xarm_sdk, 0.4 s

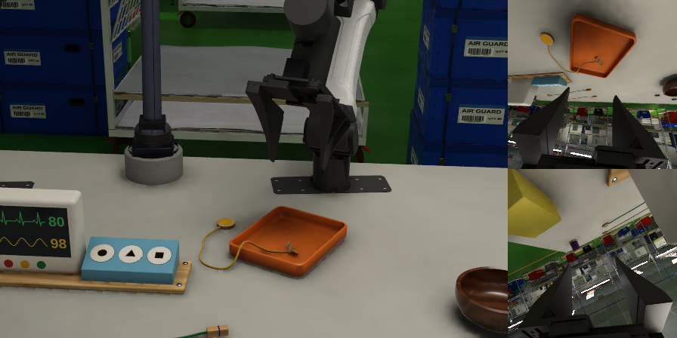R 361 -297 104, 88 8 -48, 6 96 27, 75. L 247 218 128, 52 -28 -81, 51 86 3, 75. Camera 1276 74 549, -92 7 -39, 7 100 1
right.set_servo_cartesian([360.6, -297.0, 104.0, 150.5, 56.8, 151.0])
right.set_gripper_position(850)
left.set_servo_cartesian([247.5, 217.9, 127.9, 177.6, 36.2, 148.2])
left.set_gripper_position(846)

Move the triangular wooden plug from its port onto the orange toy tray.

finish()
